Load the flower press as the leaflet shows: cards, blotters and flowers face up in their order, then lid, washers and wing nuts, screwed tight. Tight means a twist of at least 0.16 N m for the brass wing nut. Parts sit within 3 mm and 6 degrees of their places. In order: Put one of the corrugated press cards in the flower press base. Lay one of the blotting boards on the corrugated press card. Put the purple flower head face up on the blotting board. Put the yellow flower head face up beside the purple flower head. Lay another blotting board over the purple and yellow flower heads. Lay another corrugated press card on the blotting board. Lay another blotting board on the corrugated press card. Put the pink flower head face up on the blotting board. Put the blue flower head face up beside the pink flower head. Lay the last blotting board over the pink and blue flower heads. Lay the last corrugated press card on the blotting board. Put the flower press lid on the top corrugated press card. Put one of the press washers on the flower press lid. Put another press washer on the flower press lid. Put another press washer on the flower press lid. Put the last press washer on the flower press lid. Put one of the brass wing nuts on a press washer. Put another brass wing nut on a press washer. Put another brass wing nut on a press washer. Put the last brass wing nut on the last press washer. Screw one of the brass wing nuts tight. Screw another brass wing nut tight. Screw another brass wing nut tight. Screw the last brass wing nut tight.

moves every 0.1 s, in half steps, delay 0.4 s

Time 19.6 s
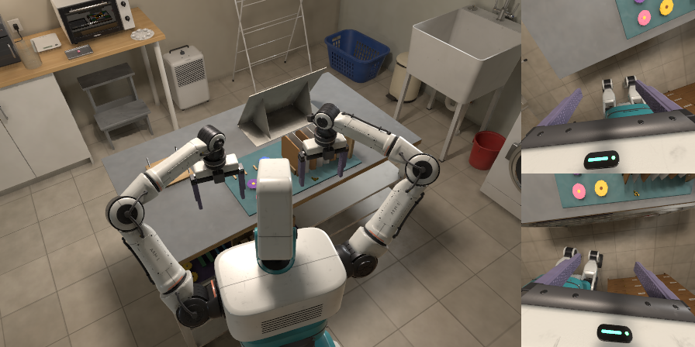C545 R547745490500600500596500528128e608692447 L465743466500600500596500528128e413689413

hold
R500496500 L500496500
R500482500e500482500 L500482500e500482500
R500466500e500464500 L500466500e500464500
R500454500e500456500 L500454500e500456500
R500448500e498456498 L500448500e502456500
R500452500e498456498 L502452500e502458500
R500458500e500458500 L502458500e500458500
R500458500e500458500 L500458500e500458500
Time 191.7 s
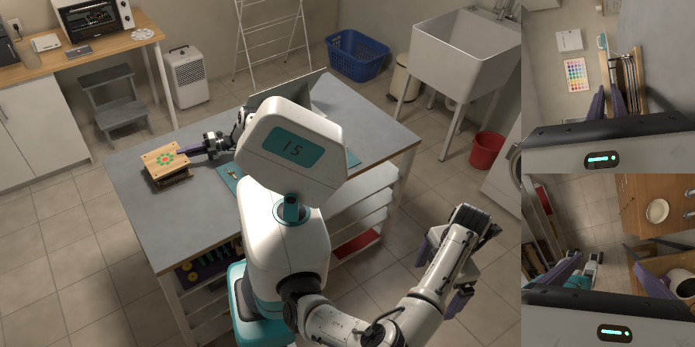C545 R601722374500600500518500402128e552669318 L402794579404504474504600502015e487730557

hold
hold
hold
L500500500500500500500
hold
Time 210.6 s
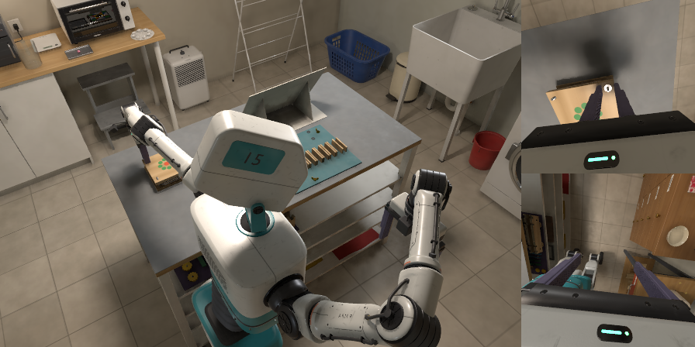C545 R589722399500600500551500414128e563669329 L368799577500600500452500588028e403707515

L562468497500506498500
L592488496500508500500
L610506494500508500500
L620514493500508498500
L620514493500508498500
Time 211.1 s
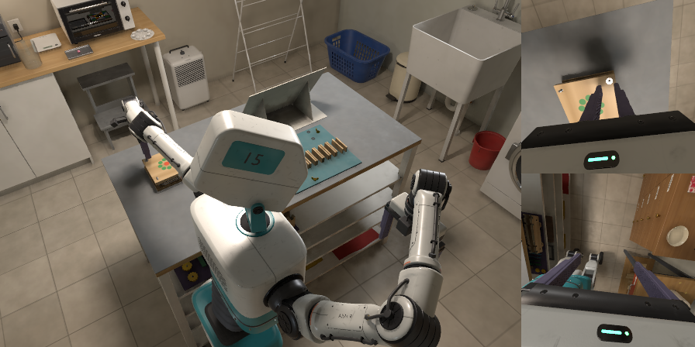C545 R589722398500600500551500414128e563669329 L372791576500600500453500588028e403701513

L618514494500508498500
L618514494500506498500
L618512494500506498500
L620514493500508498500
L620514493500508498500
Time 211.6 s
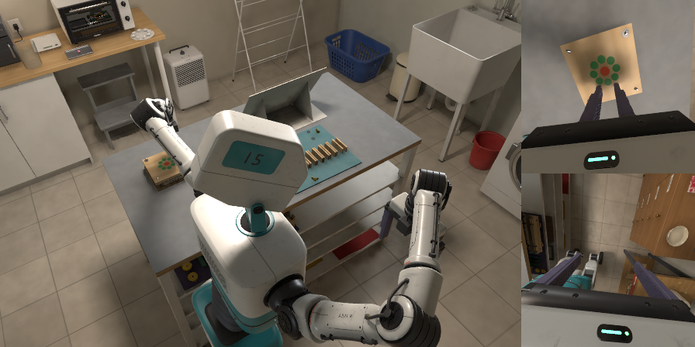C545 R589722398500600500551500414128e563669329 L403793575499600500460500592028e409688510

L618514494500508498500
L612512492500508498500
L602514493500508498500
L568520496500506498500
L532526499
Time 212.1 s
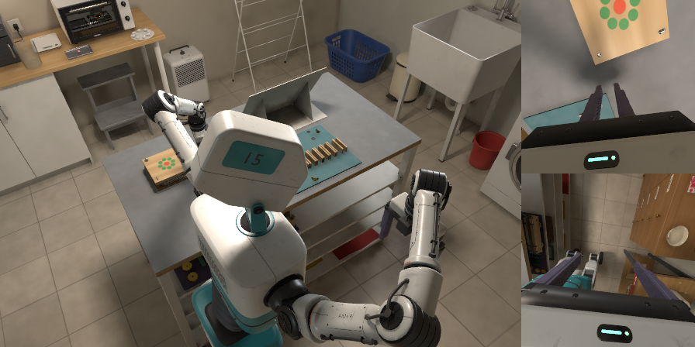C545 R589722398500600500551500414128e563669329 L435796573499600500466500594028e418683515

L510524501500502498500
L502520500
L500516500
L500514500
hold
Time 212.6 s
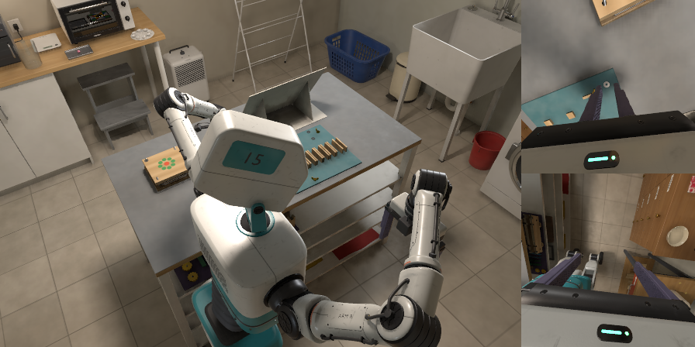C545 R589722399500600500551500414128e563669329 L454802572500600500471500596028e425686522

L498502500
L498500500
hold
hold
L502516496
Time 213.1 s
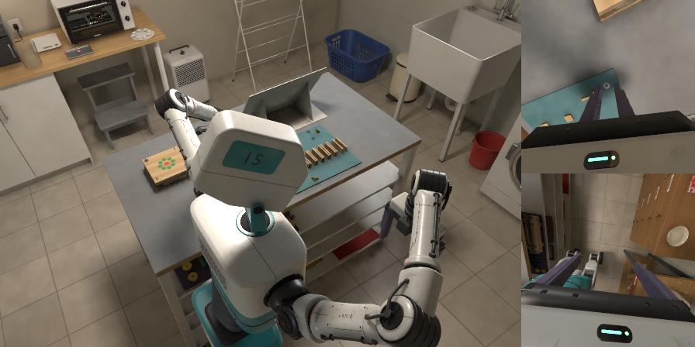C545 R589722399500600500551500414128e563669329 L454805572500600500472500596028e425688524

L503530494500500502500
L504530496
L502520498
L500512500
L500508500500500500486
hold
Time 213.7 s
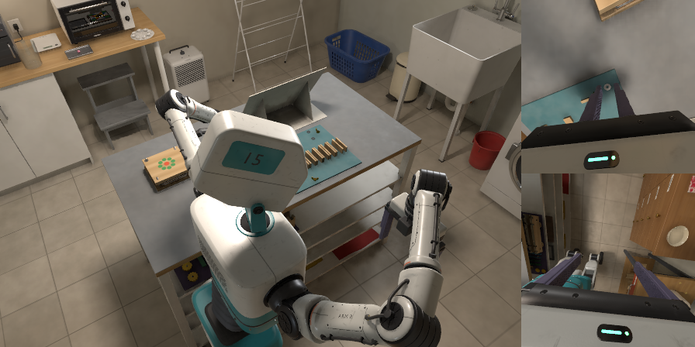C545 R589722398500600500551500414128e563669329 L454808572500600500472500596028e426689525

L500502500
hold
L500498500
L500478500
L498454500500500500496
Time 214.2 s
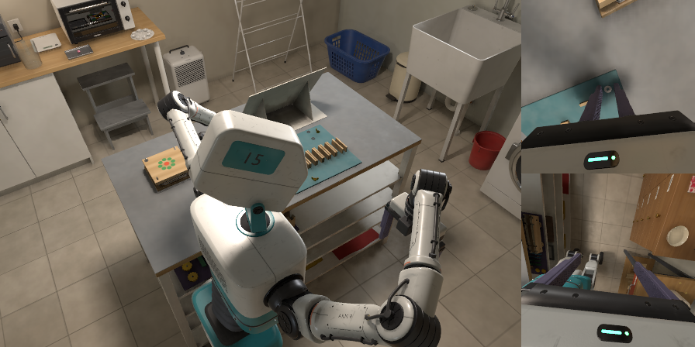C545 R589722398500600500551500414128e563669329 L454812571500600500472500596021e426691526

L488430505500498500500e495458470
L471420511500496500500e489458465
L436438524500494500500e475478470
L403466535498490500500e468502481
L387480540498490500500
